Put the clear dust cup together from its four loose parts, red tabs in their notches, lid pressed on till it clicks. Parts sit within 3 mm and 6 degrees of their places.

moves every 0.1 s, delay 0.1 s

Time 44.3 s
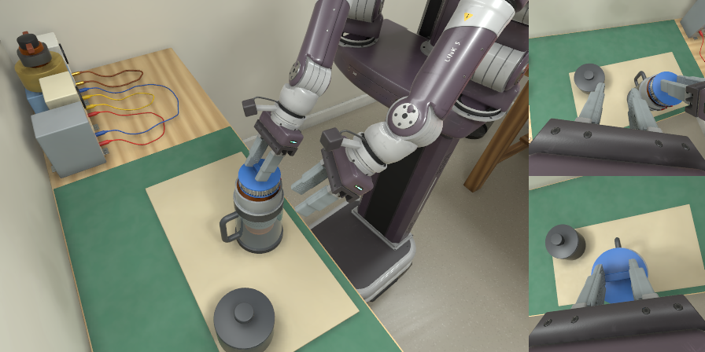C548 R495648388455586475452500588039e546560456 L516629353432573494491500600039e592541395

hold
R500499502
hold
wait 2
R500499501
R499501501
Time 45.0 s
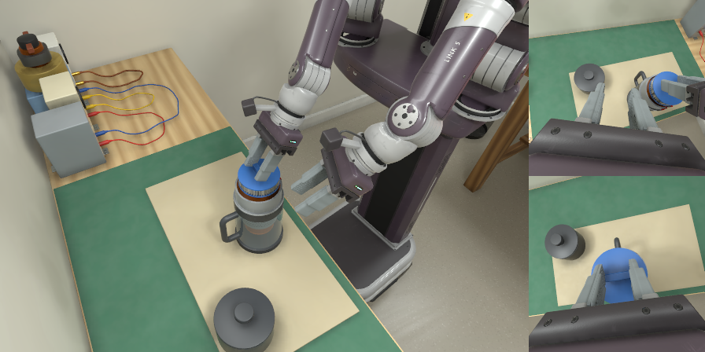C548 R495648389455586475452500588039e546560456 L516629353432573494491500600039e592541395

R499503502499500500500
R500504502
R500504501
R501504501
R501504502
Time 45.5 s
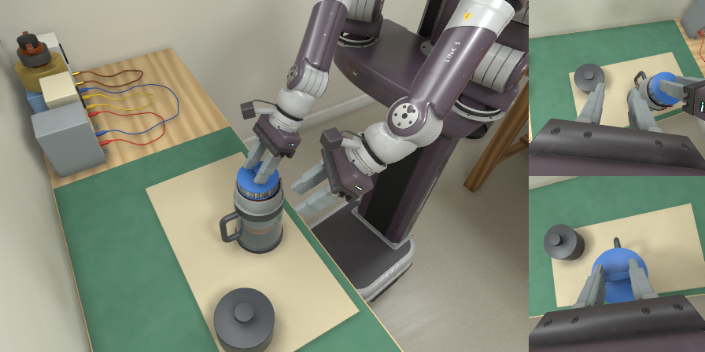C548 R495650389455586474452501588039e545562455 L516629353432573494491500600039e592541395

R501504502
R500504501
R500504501
R501504501
R501504501
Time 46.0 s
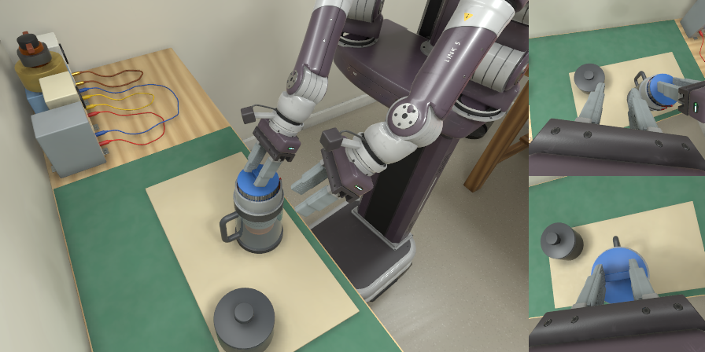C548 R495653389455585474452501588039e545563455 L516629353432573494491500600039e592541395

R501504501
R501504501
R500504501
R500504502
R501504502
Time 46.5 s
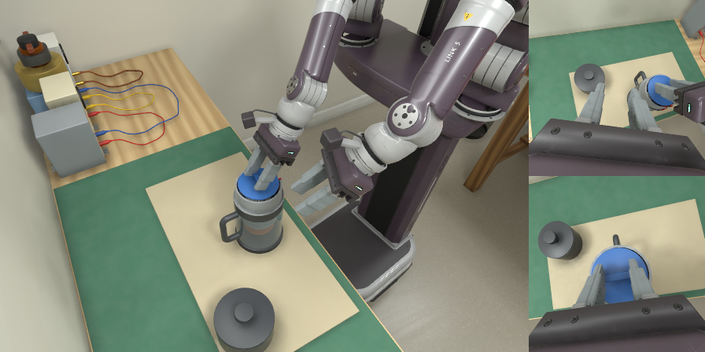C548 R495656389455586474452501588039e544565454 L516629353432573494491500600039e592541395

R501504501
R501504501
R500504501
R500503501
hold
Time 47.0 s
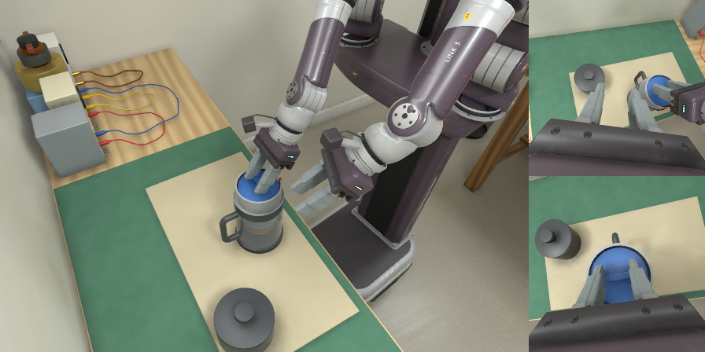C548 R495658388455585474452501588039e544567453 L516629353432573494491500600039e592541395

R501500502
hold
hold
R501500501500500500511 L493502494500498501529
L486507485499496501500
R500500501 L479514478499495502500
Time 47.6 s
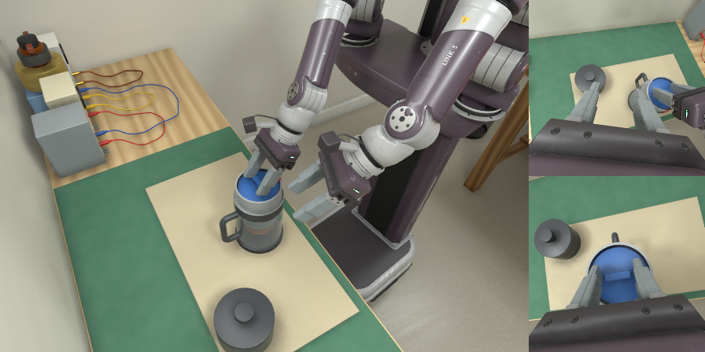C548 R495659389455585474452501588050e544567453 L513631350432573492488500599068e589544392

R499498501 L474520474499494502500
R500488501 L474527473499493502500
R499478503 L476532475499493503500
R490477513499497502500 L480535478499493503500
R479481524498494503500 L482538481499493503500
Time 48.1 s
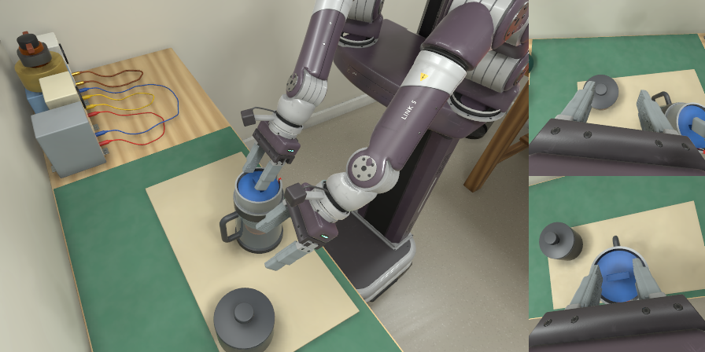C548 R493652391454585473450501587050e545562457 L499647336430570484477499597068e577561382

R471487531497492504500 L484541483498493503500
R467493535497491505500 L486543486498493503500
R466497536496489506500 L489543488499494502500
R468497535496488507500 L491540490499495502500
R471496532496488507500 L494531493498496502500
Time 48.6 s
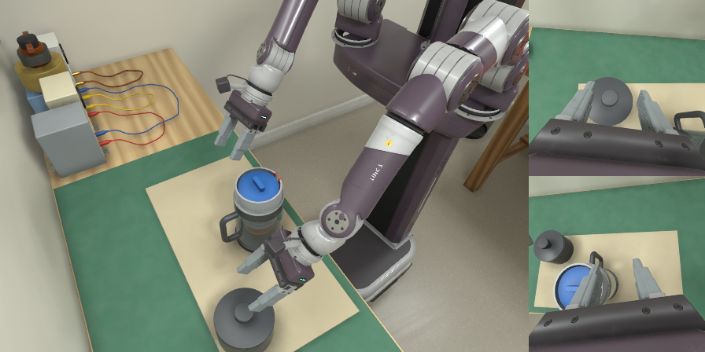C548 R477648407453578460436501577050e540558469 L492668328430568476467499595068e571581378

R475496527496488507500 L497521496499497501500
R483497519496490505500 L499510499499498501500
R490498512497493504500
R495499506e495501502
hold
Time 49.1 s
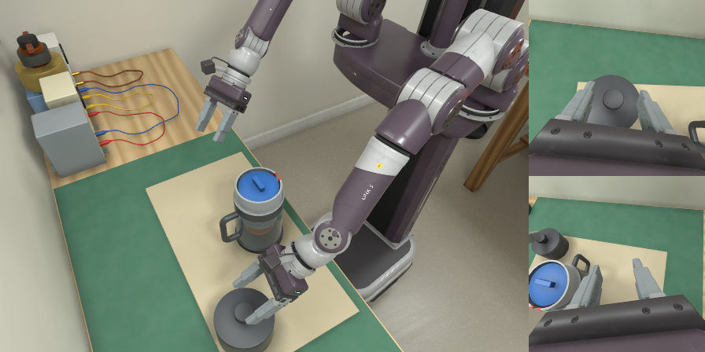C548 R467647418454571446423498563050e534558479 L491677327430566473464500593068e570592378

hold
hold
hold
hold
R502499501
hold
